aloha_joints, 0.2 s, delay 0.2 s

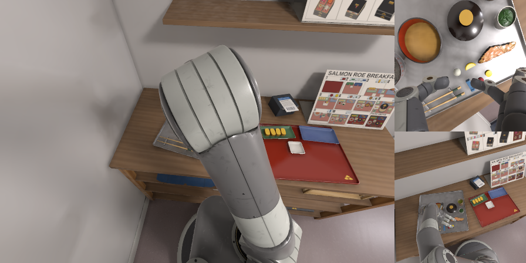R joints -70 28 -45 117 7 48 131, 483 225 100, 9 -8 -99, -64 -77 0, 43, tips 0 -35 158, 30 121 160, 0 32 160, -30 122 160. Torso joints 748. Base. Camera 11 171 766, 56 11 -82, 19 -98 0
[-1.223, 0.485, -0.789, 2.045, 0.120, 0.841, 2.288, 0.29, 0.000, -0.035, 0.158, 0.030, 0.121, 0.160, 0.000, 0.032, 0.160, -0.030, 0.122, 0.160, 0.748, 0.000, 0.000, 0.000]

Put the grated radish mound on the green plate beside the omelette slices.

[-1.192, 0.559, -0.724, 2.051, 0.213, 0.756, 2.281, 0.28, 0.000, -0.035, 0.157, 0.030, 0.125, 0.156, 0.000, 0.032, 0.160, -0.030, 0.125, 0.157, 0.748, 0.000, 0.000, 0.000]
